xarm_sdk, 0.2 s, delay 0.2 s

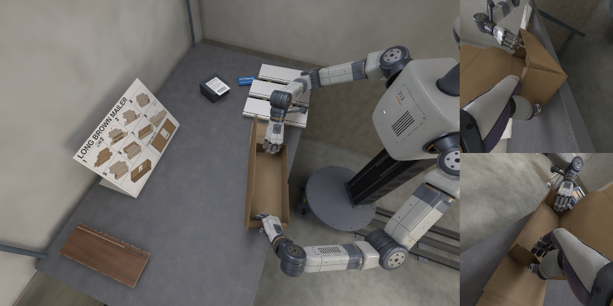R 538 -60 62, 9 -2 -100, 16 99 -1, 20, tips 15 28 124, 21 63 126, 4 63 125, -12 64 122, -28 66 109. L 644 282 29, 49 -22 -84, 23 97 -12, 4, tips 14 -43 123, 21 -62 124, 5 -62 125, -12 -63 121, -28 -65 109. Base. Camera 779 490 982, -4 -50 -86, -100 9 0
right.set_servo_cartesian([538.1, -59.8, 62.0, -179.6, 5.2, 170.7])
right.set_gripper_position(175)
right.move_thumb(15.3, 28.3, 124.1)
right.move_index(21.4, 62.6, 125.7)
right.move_middle(4.3, 63.4, 125.3)
right.move_ring(-12.5, 63.9, 121.6)
right.move_little(-27.8, 66.1, 109.5)
left.set_servo_cartesian([643.6, 281.6, 28.8, -172.1, 31.7, 171.0])
left.set_gripper_position(33)
left.move_thumb(13.8, -43.2, 123.3)
left.move_index(21.2, -61.6, 124.3)
left.move_middle(4.6, -62.3, 124.7)
left.move_ring(-12.4, -63.2, 121.5)
left.move_little(-27.6, -64.8, 109.4)
base.move(0.0, 0.0, 0.0)

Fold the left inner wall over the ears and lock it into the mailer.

right.set_servo_cartesian([538.1, -59.8, 62.0, -179.6, 5.3, 170.7])
right.set_gripper_position(53)
right.move_thumb(15.3, 34.3, 124.2)
right.move_index(21.4, 52.0, 124.9)
right.move_middle(4.4, 55.3, 125.4)
right.move_ring(-12.5, 55.8, 121.7)
right.move_little(-27.9, 56.1, 109.5)
left.set_servo_cartesian([643.4, 281.6, 28.8, -171.7, 31.8, 171.2])
left.set_gripper_position(0)
left.move_thumb(16.8, -71.2, 109.3)
left.move_index(20.5, -49.8, 120.2)
left.move_middle(4.8, -54.5, 121.6)
left.move_ring(-11.6, -59.4, 120.5)
left.move_little(-26.6, -61.8, 108.4)
